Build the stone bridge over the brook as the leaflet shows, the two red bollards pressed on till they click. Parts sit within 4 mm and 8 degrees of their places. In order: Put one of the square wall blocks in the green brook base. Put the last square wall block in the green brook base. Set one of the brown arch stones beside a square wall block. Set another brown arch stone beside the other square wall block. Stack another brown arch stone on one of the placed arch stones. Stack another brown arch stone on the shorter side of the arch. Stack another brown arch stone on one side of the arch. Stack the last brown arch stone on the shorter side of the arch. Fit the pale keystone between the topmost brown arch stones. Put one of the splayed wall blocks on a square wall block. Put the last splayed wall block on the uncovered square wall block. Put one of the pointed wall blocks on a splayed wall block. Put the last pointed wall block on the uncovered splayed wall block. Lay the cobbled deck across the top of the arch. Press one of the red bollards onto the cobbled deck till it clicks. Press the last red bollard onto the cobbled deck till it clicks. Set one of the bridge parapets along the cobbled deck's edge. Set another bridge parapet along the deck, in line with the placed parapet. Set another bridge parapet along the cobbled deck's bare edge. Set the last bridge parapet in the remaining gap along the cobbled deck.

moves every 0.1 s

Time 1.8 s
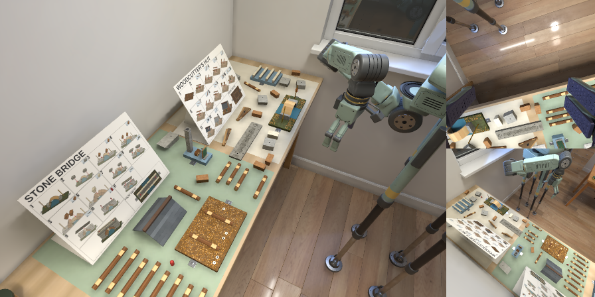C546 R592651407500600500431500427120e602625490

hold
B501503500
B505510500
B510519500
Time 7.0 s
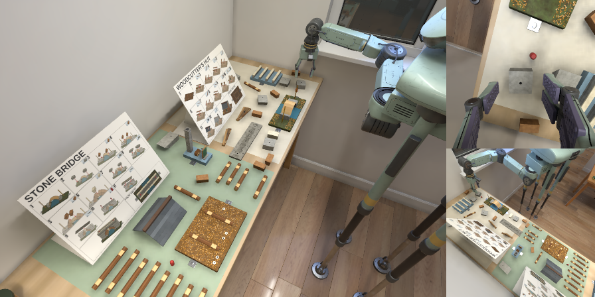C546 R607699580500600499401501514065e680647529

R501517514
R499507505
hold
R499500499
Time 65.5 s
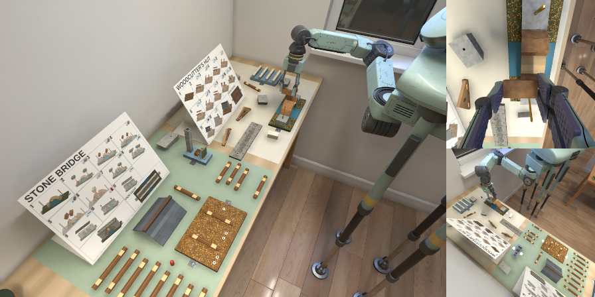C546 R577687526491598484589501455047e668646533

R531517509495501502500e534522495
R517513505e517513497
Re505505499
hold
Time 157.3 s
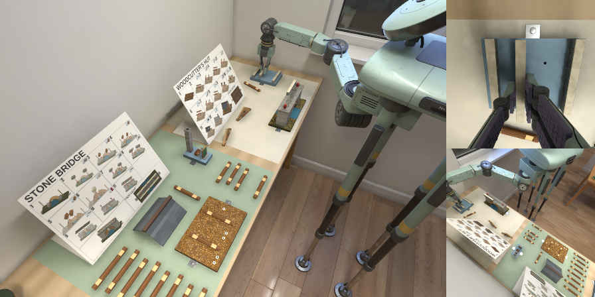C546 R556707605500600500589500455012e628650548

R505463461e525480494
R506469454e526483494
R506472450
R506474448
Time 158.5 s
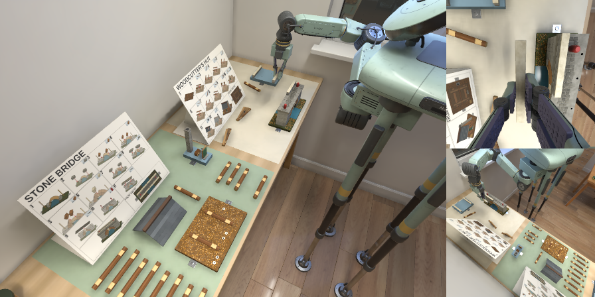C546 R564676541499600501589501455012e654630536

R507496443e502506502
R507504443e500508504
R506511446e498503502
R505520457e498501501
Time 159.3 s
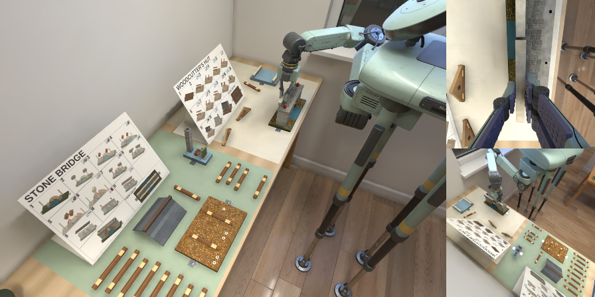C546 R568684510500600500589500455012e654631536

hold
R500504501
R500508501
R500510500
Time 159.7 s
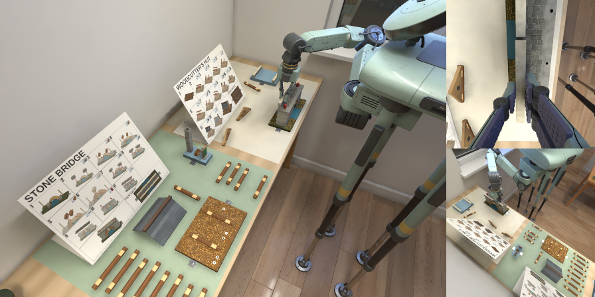C546 R568686510500600500589500455012e654632537

R500509500
R500509500
R500509500
R500506500
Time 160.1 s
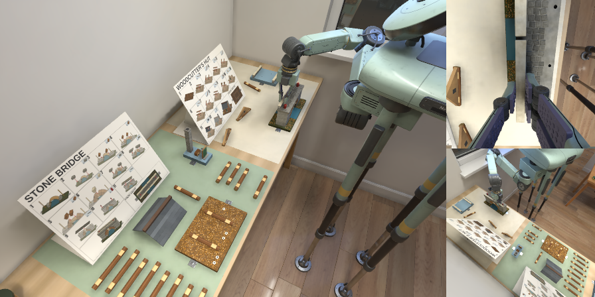C546 R568689510500600500589500455012e654633537

hold
hold
R500500500500500500514
hold
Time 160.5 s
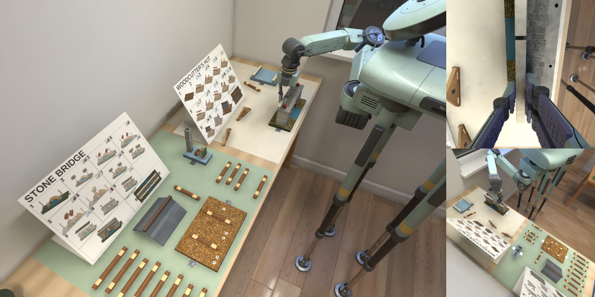C546 R568690510500600500589501455013e654634537

hold
hold
hold
hold
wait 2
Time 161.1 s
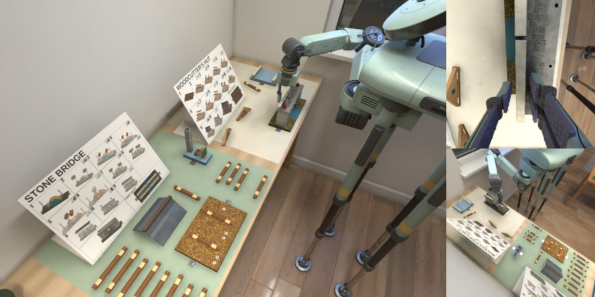C546 R568690510500600500589501455026e654634537

R501486506
R501472514
R502472530
R503482545
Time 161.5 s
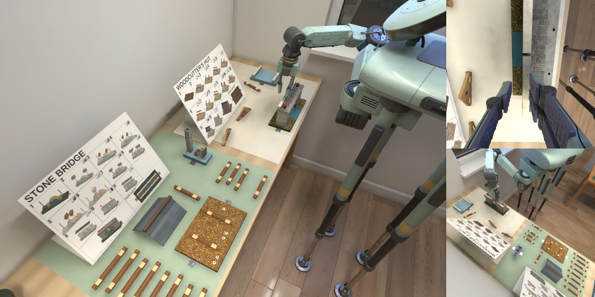C546 R569681519499600500589501455026e656632536

R504492554e507512502
R504498556e504514504
R504504557
R504507556
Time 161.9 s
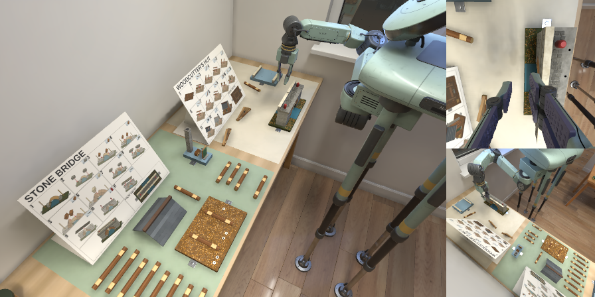C546 R570680539499600499589500455026e659637537

R504510557
R503512555
R503514554
R503516554
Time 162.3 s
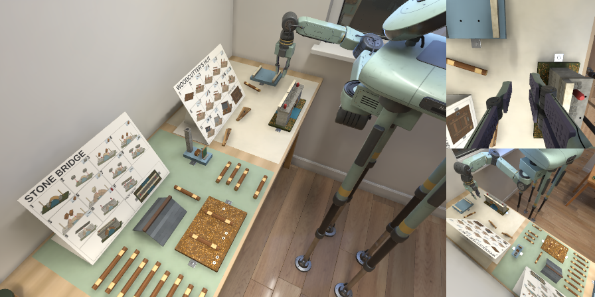C546 R572685565500600499589500455026e657642539

R504518554
R503520553
R503523553
R503526550
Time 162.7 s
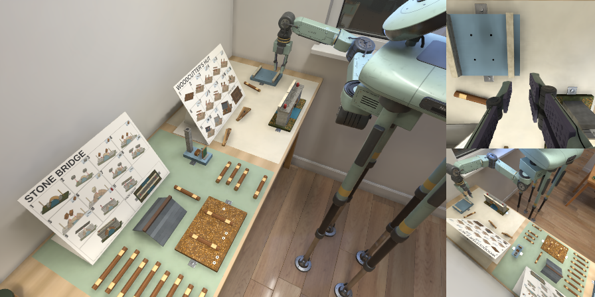C546 R573693586500600499589500455026e652647543

R502529539
R501529528
R500519515
hold
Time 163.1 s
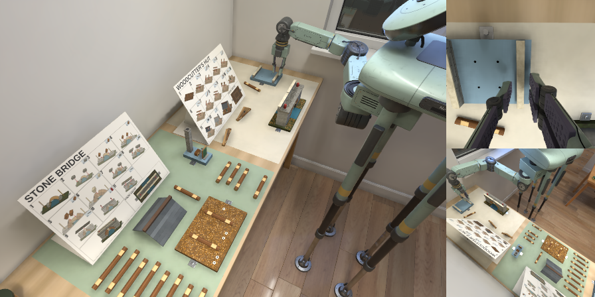C546 R574703596500600499589500455026e648652545

hold
hold
hold
hold
R500508500500500499500
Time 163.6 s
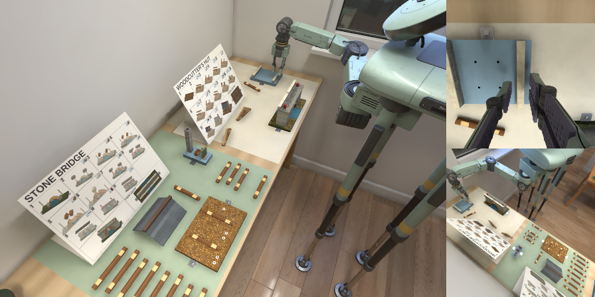C546 R574703596500600500589500455026e648652545

R500516501
R499520501
R500517500500500500474
R500511499
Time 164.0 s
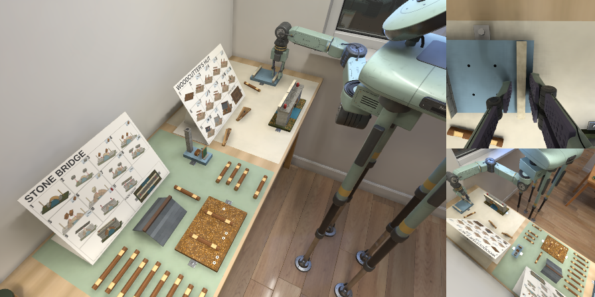C546 R574709596501600500589499455026e648656546

R500504500
hold
R500500500
hold
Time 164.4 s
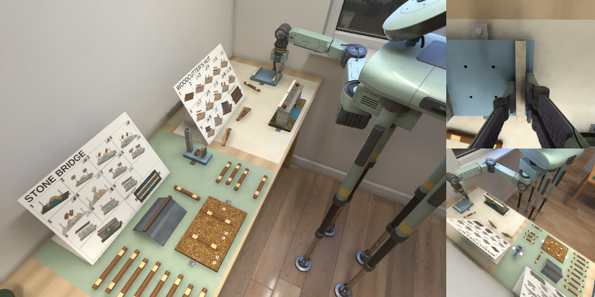C546 R574710596501600500589500455012e648656546

hold
hold
hold
R500484500e498496500
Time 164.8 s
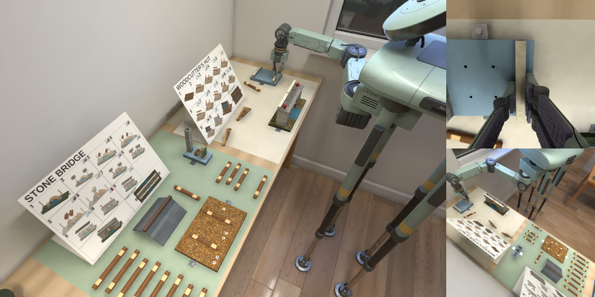C546 R574711596501600500589500455012e648656546

R501467497
R504456486
R508458473
R511463463
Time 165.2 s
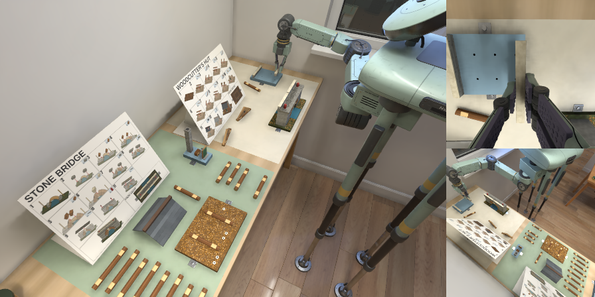C546 R575695591500600501589500455012e651649544

R513468456
R513474453
R514476451
R514480451
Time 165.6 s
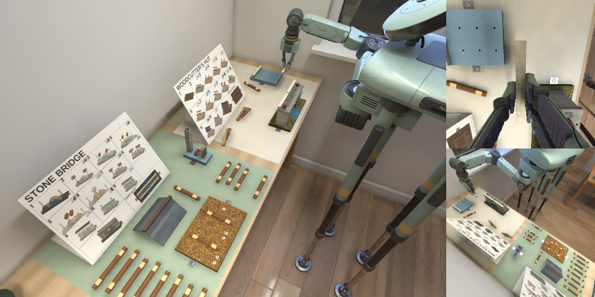C546 R581684572500600501589500455012e662642537

R515482449
R515486448e523494485
R515490448e522496485
R515496447e522498485
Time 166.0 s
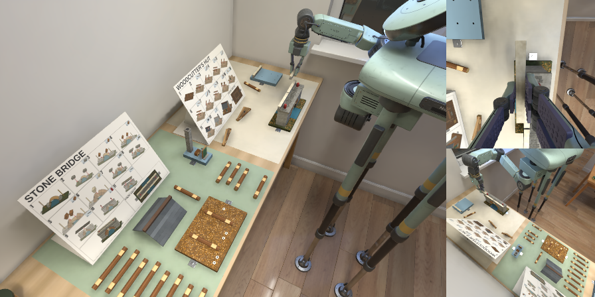C546 R587677551500600501589500455012e672639531

R515504449
R511515461
R507523474
R503518487
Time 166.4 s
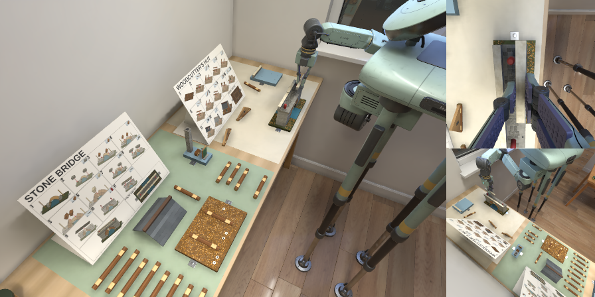C546 R591682534501600501589500455012e679640526

hold
hold
hold
R500504501
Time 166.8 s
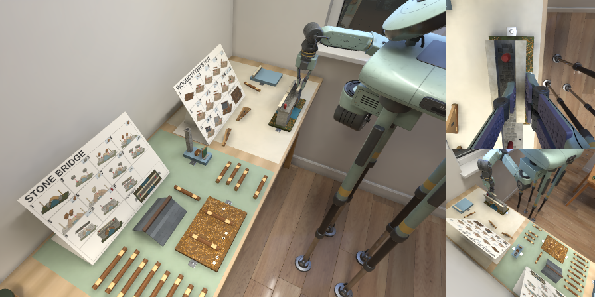C546 R592684533500600500589500455012e680641526

R500508501
R500510501
R500510500
R500510500
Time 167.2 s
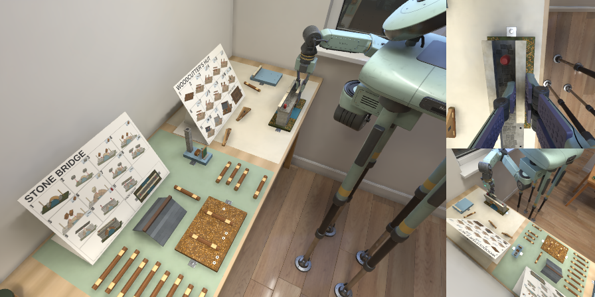C546 R592688533501600500589499455012e680643526

R500509500
R500506500
hold
hold
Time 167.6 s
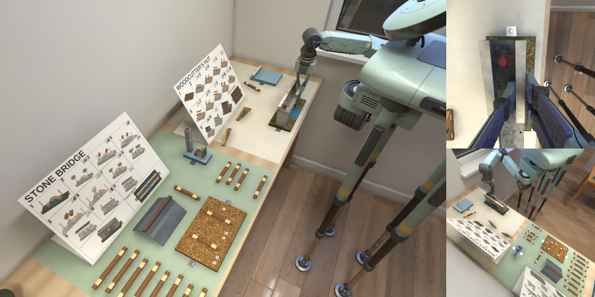C546 R592690534500600500589500455012e680644526

R500501500500500500514
hold
hold
hold
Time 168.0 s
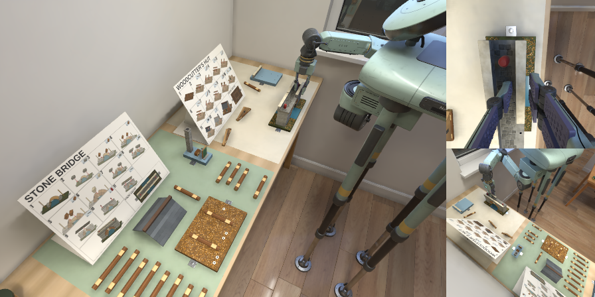C546 R592690534500600500589500455026e680644526

hold
hold
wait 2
R497485505
R493471513
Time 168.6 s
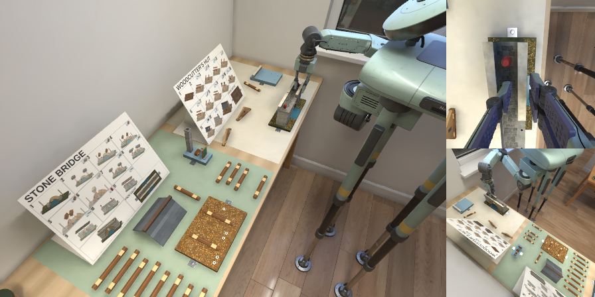C546 R591686535500600500589500455026e680643526

R484471527
R477482539e470493518
R472492547
R470498550
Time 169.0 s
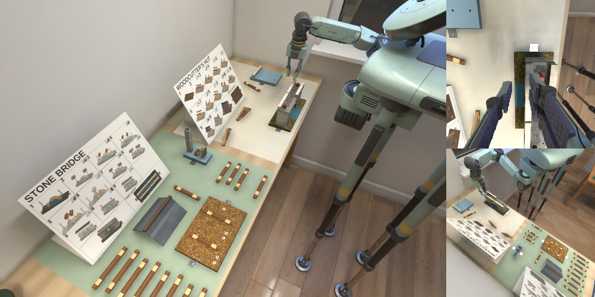C546 R582679551501600499589499455026e669639533

R471504549
R470507550
R471510549
R471512550
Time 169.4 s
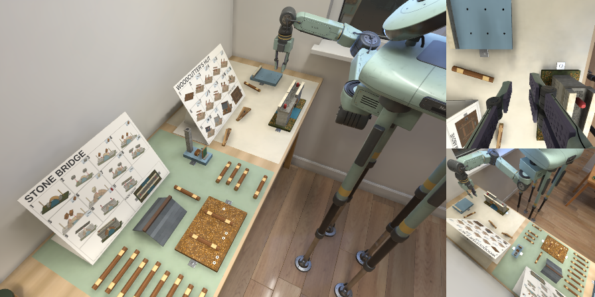C546 R571682569501600499589499455026e654640540

R472514548
R471516548
R471518548
R472520548
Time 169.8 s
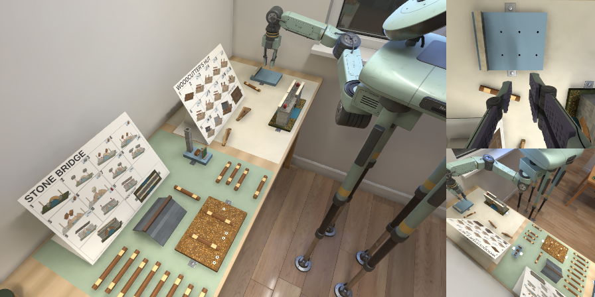C546 R558688591501600499589499455026e636643545

R473523547
R475526543
R479529535
R485529525
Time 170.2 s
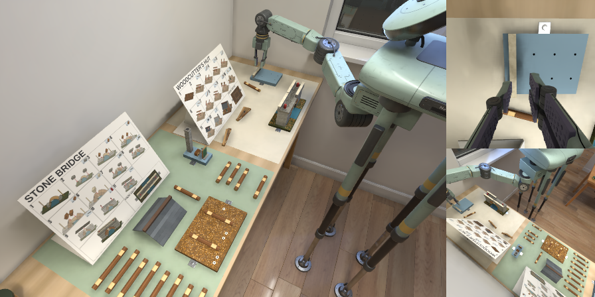C546 R548699607501600499589499455026e616650547

R493519514
R497508506
hold
hold
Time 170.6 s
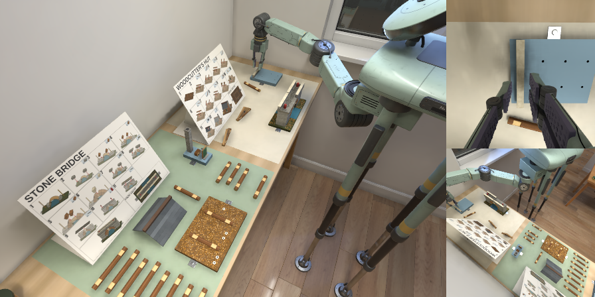C546 R547702609500600500589500455026e611652547

R500509501
R500516502
R500520501
R500517500500500500474
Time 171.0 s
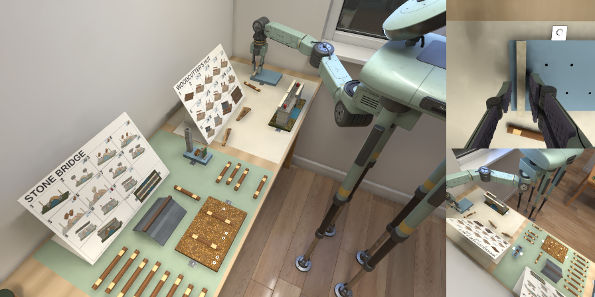C546 R547708610500600500589500455026e612655548

R500511500
R500504501
hold
hold
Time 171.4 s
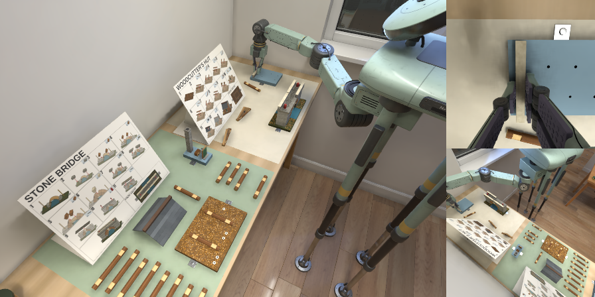C546 R547710610501600500589500455012e612656548

hold
hold
R501485496
R503469489
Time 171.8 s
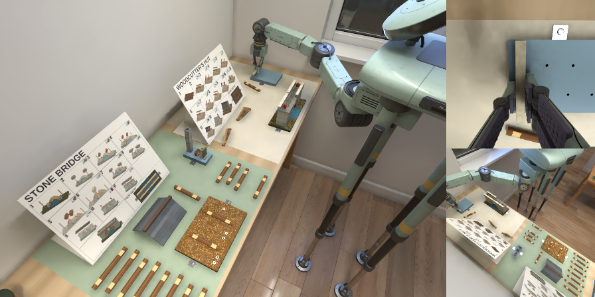C546 R547707609500600500589500455012e613655548

R508461475
R512464462e538483499
R514471454
R514475451
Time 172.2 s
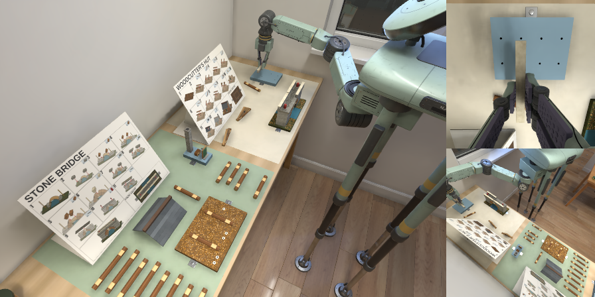C546 R552693593500600501589500455012e627648547

R515479449
R515481449498500500500
R515484448
R515485447
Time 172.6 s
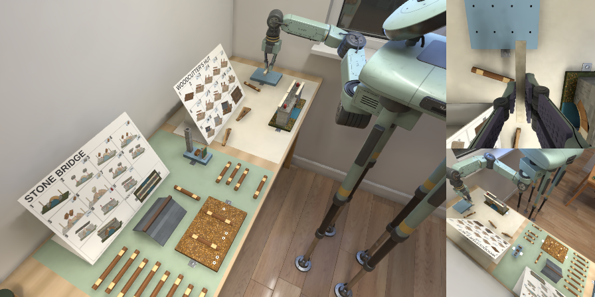C546 R558685572500600501589501455012e641642544

R516486446
R516487446
R516489446
R516491445
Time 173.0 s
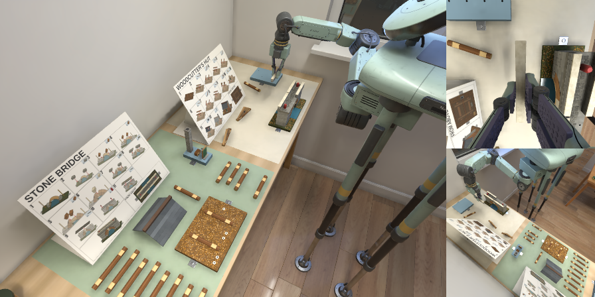C546 R565680550500600501589500455012e652637540

R516492445e519495491
R516493445
R516495446
R515497445
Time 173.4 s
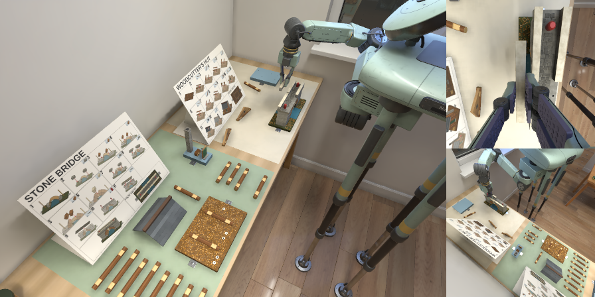C546 R571678527500600501589500455012e659634536

R516501444
R515506447
R512513458e506501498
R508518471
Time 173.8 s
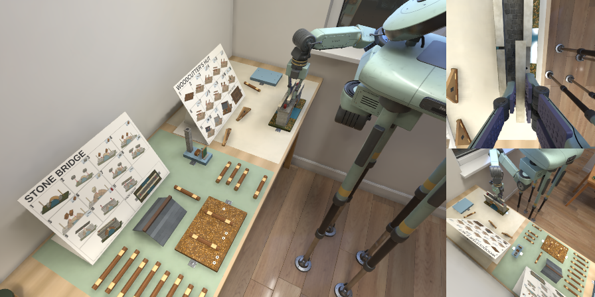C546 R577681508500600501589500455012e663631533

R504514484
hold
hold
R500500500
R500501500
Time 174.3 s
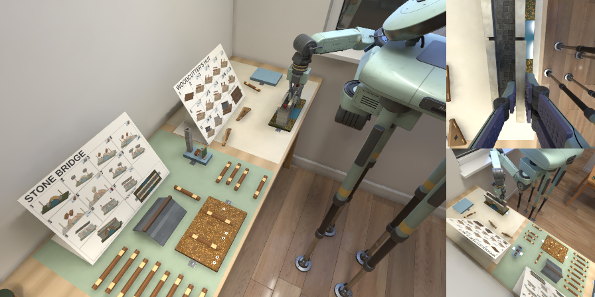C546 R578684505500600500589500455012e663633533

R500504500
R500508501
R500509501
R500509500
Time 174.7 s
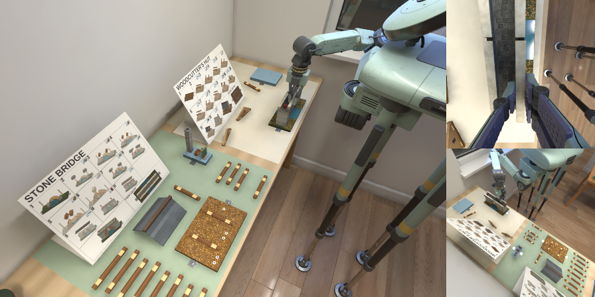C546 R578687506500600500589500455012e663633533

R500509500
R500509500
R500506500
hold
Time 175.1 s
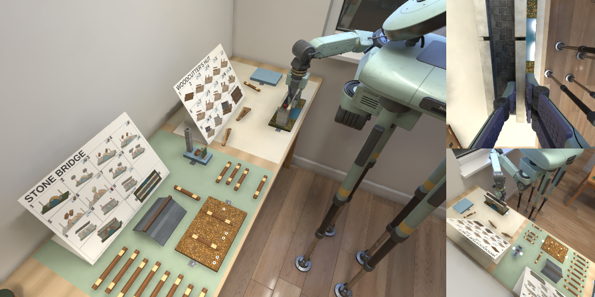C546 R578690506500600500589500455012e663634534

hold
R500501500499500500514
hold
hold
